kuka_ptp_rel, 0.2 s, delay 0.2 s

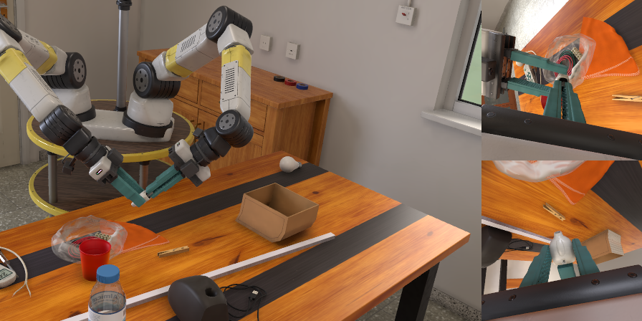R joints 12 59 45 88 0 38 -82, 631 193 158, -7 73 -68, -99 -11 0, 37. L joints 41 43 24 89 23 63 -27, 628 225 177, 8 -72 -68, -10 68 -73, 5. Camera 1935 376 820, -92 4 -38, 0 99 11

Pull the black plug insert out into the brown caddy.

R: GRIP(26.9)
L: PTP_REL {A1 0.53, A2 -0.59, A3 -0.11, A4 -0.90, A5 -0.14, A6 1.65, A7 0.17}
L: GRIP(0.3)
